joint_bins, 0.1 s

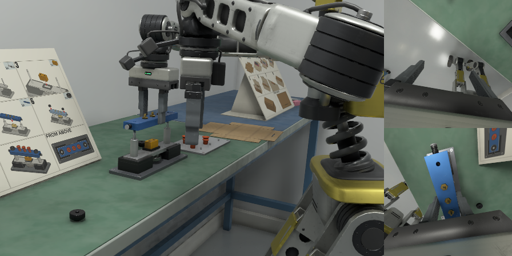R joints 87 16 -82 94 -92 97 10, 422 -10 119, 0 0 -100, 92 -39 0, 40. L joints 90 79 -73 133 102 -102 55, 301 292 166, 0 0 -100, 0 -100 0, 110. Torso joints 400. Base. Camera 255 1020 331, 7 -97 -22, -100 -8 5

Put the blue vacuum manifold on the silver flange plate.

127 128 127 128 127 127 128 69 128 128 128 128 128 128 128 255 128 128 128 128
